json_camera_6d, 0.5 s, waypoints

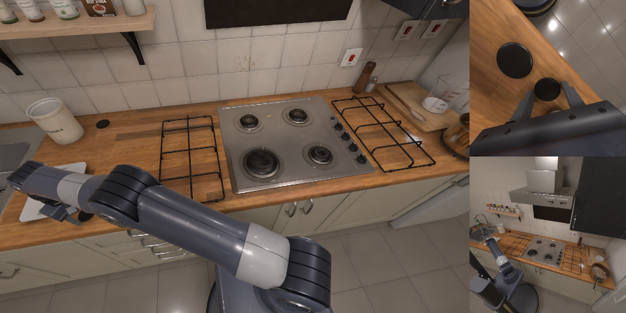R -507 191 685, 0 62 79, -31 75 -59, 57. Base. Head -10 52. Camera 675, 0 -62 -79
{"arm": {"position": [-0.507, 0.191, 0.685], "rotation": [0.951, 0.245, -0.191, -0.311, 0.748, -0.586], "gripper": 0.057}, "base": [0.000, 0.000, 0.000], "head": [-0.173, 0.906]}

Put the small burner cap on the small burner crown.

{"arm": {"position": [-0.506, 0.180, 0.673], "rotation": [0.948, 0.249, -0.196, -0.317, 0.747, -0.585], "gripper": 0.041}, "base": [0.000, 0.000, 0.000], "head": [-0.173, 0.906]}
